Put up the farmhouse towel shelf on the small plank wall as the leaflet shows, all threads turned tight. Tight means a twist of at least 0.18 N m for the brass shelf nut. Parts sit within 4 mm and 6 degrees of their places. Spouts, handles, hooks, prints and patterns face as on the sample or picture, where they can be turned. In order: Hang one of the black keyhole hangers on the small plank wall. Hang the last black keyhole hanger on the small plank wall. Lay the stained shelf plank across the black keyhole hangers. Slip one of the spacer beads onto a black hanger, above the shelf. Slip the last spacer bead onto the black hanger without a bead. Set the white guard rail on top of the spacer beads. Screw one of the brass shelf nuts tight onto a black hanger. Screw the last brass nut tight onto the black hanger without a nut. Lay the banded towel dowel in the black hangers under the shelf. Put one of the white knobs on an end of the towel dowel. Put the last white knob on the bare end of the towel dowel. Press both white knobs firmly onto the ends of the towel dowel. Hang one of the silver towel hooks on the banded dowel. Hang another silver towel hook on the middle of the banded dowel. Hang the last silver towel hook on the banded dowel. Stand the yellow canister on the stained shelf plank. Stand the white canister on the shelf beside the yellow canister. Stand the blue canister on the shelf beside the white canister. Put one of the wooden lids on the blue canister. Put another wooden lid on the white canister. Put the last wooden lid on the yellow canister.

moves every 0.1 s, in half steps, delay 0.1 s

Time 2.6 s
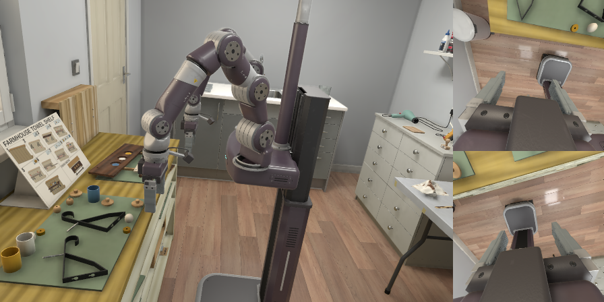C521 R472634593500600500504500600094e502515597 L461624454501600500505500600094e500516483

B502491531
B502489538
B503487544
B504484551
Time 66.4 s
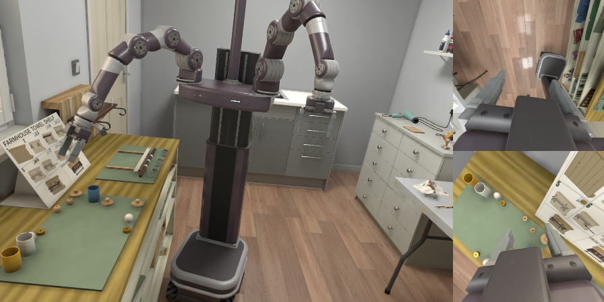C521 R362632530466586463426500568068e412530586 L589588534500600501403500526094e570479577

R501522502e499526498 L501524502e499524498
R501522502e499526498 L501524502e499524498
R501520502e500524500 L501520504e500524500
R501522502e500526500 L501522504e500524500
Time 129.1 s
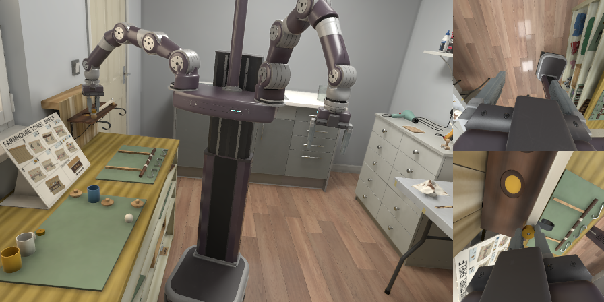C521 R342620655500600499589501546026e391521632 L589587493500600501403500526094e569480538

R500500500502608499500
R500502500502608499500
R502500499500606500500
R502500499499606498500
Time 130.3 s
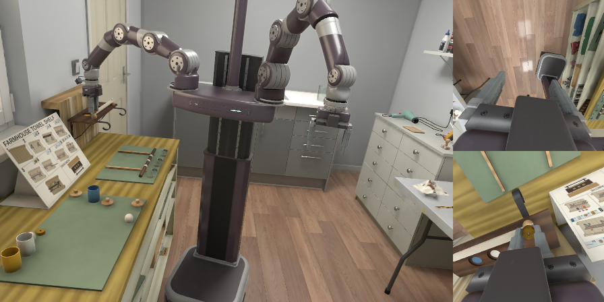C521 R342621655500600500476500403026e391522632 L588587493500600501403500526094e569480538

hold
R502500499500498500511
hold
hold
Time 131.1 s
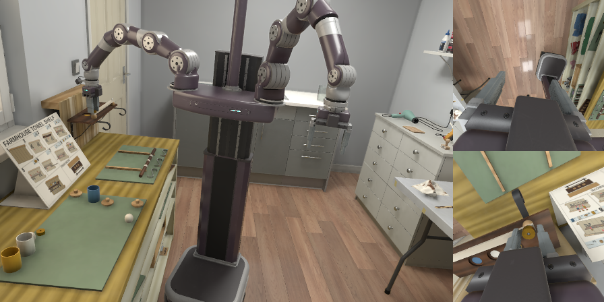C521 R342621655500600500483500401037e391522632 L588587493500600501403500526094e569480538

R502498499501396502500
R502498499500392500500
R502498499500392500500
R502498499500392500500
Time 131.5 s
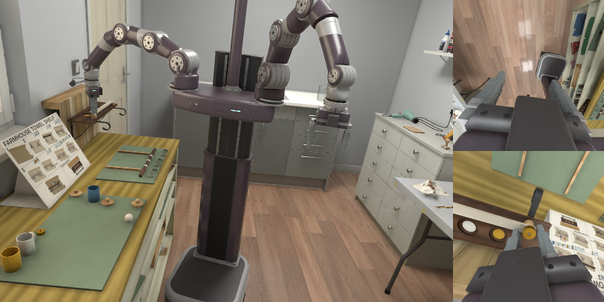C521 R342621655500600500558500419037e391521632 L588587493500600501403500526094e569480538

R502496499500392500500
R502498499498392501500
R502498499497392499500
R502498499500392500500
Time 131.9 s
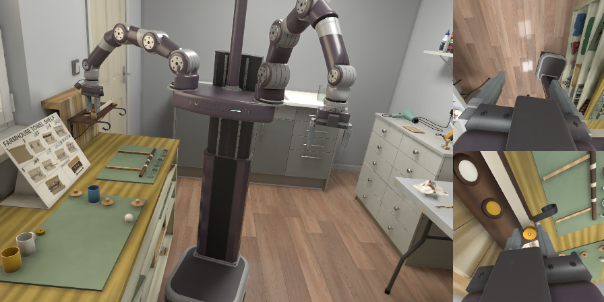C521 R342621655500600500599500487037e392521632 L588587493500600501403500526094e569480538

R502498499500392500500
R502498499500394500500
R502498499500392500500
R502498499500390500500
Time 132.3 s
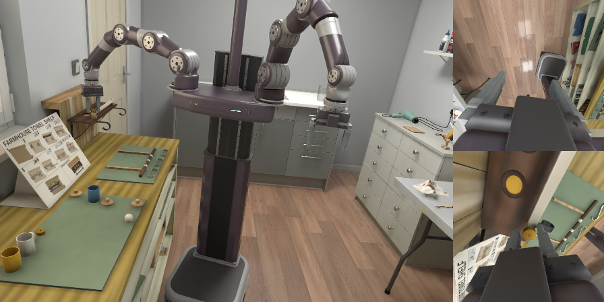C521 R342621655500600500577500564037e391522632 L588587493500600501403500526094e569480538

R502498499500392500500
R502498499500392500500
R502498499500392500500
R502498499500392500500
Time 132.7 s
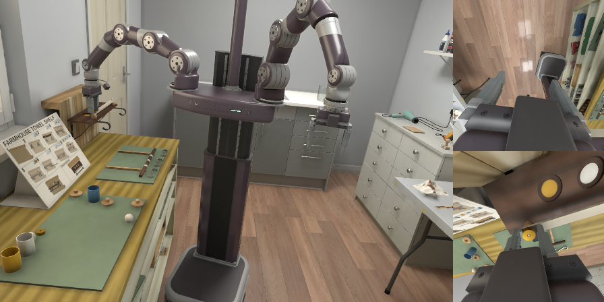C521 R342621655500600500505500600037e392522632 L588587493500600501403500526094e569480538

R502498499500392500500
R502498499500392500500
R502498499500394500500
R504496499500394500500
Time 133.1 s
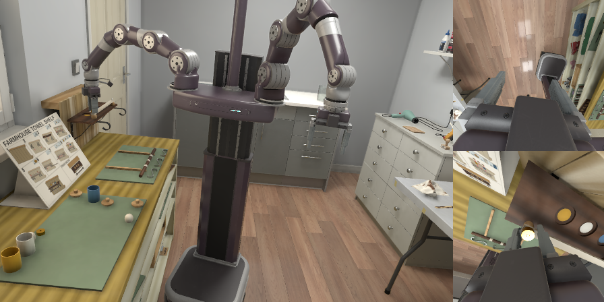C521 R341621655500600500430500571037e392522632 L588587493500600501403500526094e569480538

R504496499500392500500
R502498499500392500500
R502498499498392501500
R502498499498392501500
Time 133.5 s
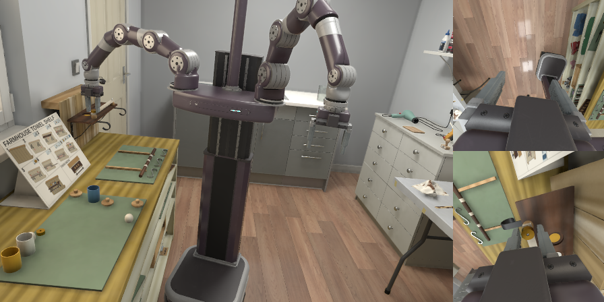C521 R342621655500600500400500497037e392522632 L588587493500600501403500526094e569480538

R503498501500394500500
R502498499500400500500
R504498499500424500500
R504500499501454502500
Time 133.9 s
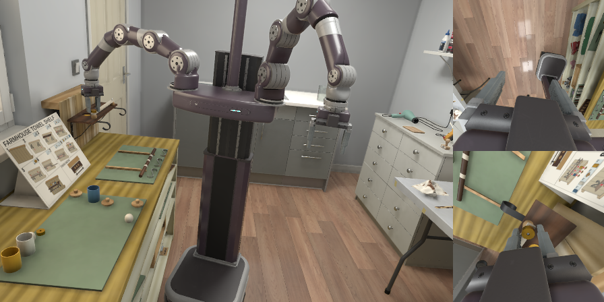C521 R342621655500600500430500429037e392522632 L588587493500600501403500526094e569480538

R502498499501478502500
hold
R502498499
hold
R502498499500502500482
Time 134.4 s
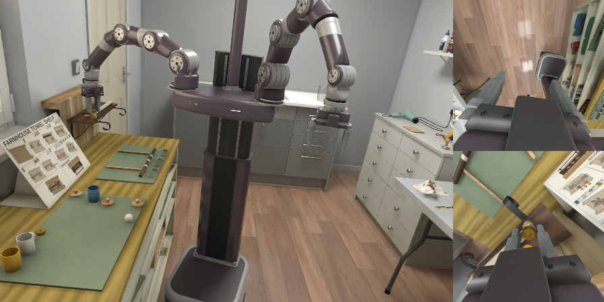C521 R342621655500600500442500419037e392522632 L588587493500600501403500526094e569480538

hold
hold
hold
R502498499500510500500
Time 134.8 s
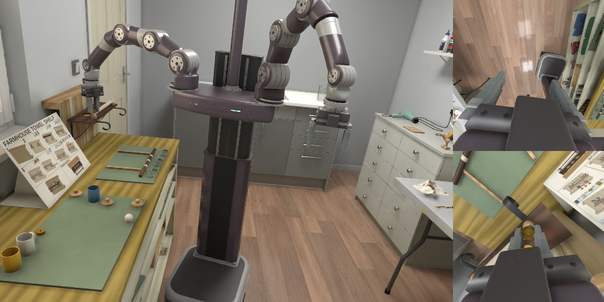C521 R342621655500600500441500419026e392522632 L588587493500600501403500526094e569480538

R502498499500548500500
R502498499500584500500
R502498499500600500500
R502498499500604500500
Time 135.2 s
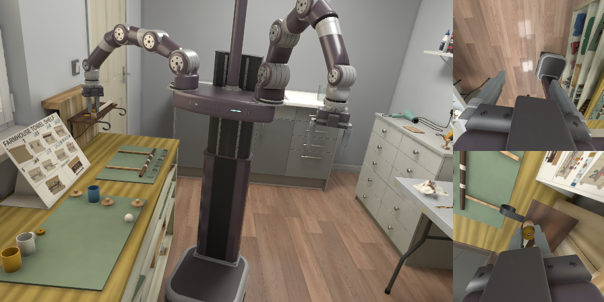C521 R342621655500600500412500452026e392522632 L588587493500600501403500526094e569480538

R502498499500604500500
R502498499502602499500
R502498499502602499500
R502498499499604498500
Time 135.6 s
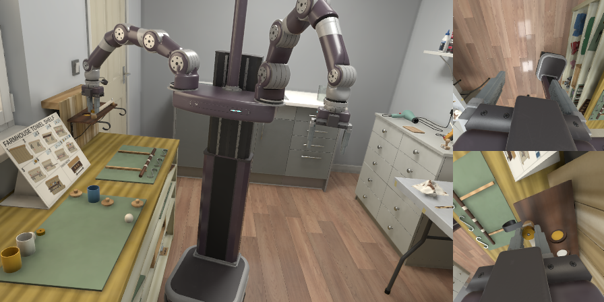C521 R342621655499600500404499528026e392522632 L588587493500600501403500526094e569480538

R502498499499604498500
R502498499500604500500
R500498500500602500500
R500498500500602500500
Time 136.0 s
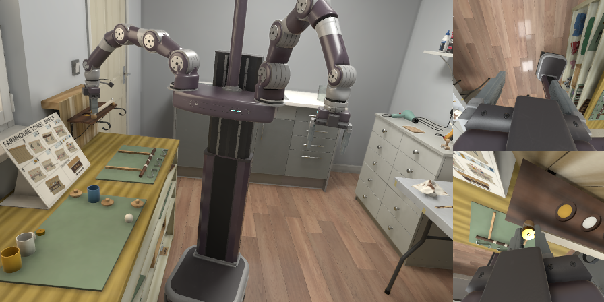C521 R342621655500600500453500588026e392522632 L588587493500600501403500526094e569480538

R500498500502604499500
R502498499502604499500
R502498499500604500500
R502498499500604500500
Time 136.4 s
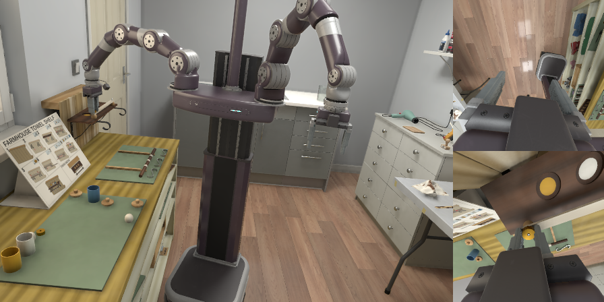C521 R342621655500600500529500596026e392522632 L588587493500600501403500526094e569480538

R500498500500604500500
R500498500500602500500
R502498499500604500500e494494502 Le500502500
R502498499500604500500
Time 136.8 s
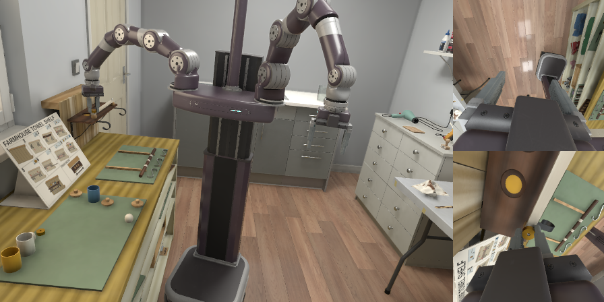C521 R342621655499600500588501547026e392522632 L588587493500600501403500526094e569480538

R502498499499604498500
R502498499501602497500
R504498499501602497500
R504498499500604500500
